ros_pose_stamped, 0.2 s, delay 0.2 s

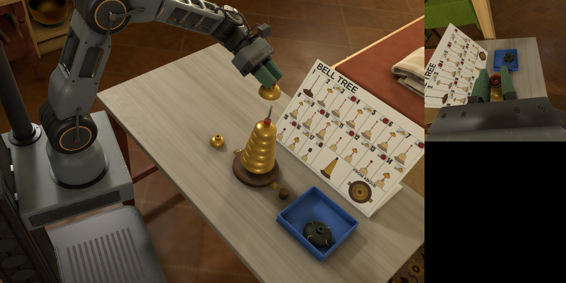R 567 -96 1104, 38 -82 -43, -90 -43 1, 21. Base. Camera 54 -736 1734, 33 58 -74, 91 -41 8
pose: {position: {x: 0.5674, y: -0.0958, z: 1.1043}, orientation: {x: 0.715, y: -0.451, z: 0.450, w: 0.289}}
gripper: {position: 0.0209}
base: {forward: 0.0000, left: 0.0000, turn_left: 0.000}

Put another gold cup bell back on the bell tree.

pose: {position: {x: 0.5753, y: -0.1083, z: 1.0629}, orientation: {x: 0.714, y: -0.450, z: 0.451, w: 0.289}}
gripper: {position: 0.0119}
